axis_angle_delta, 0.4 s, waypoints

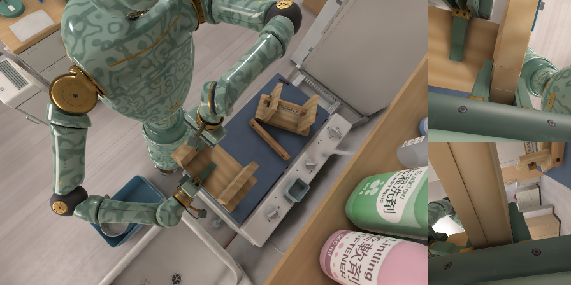R 449 -102 1087, 0 100 1, -1 1 -100, 26. L 374 -97 1171, -1 -33 -94, -100 -1 1, 22. Base. Camera 501 -222 1776, -15 26 -95, 73 68 7

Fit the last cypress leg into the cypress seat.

right position: 0.0 0.0 0.2; rotation: 0.87 0.17 -0.46 0.1; gripper: 1.6
left position: 0.1 0.0 -0.1; rotation: -0.04 0.99 -0.13 0.3; gripper: 5.0
base: 0.0 0.0 0.0
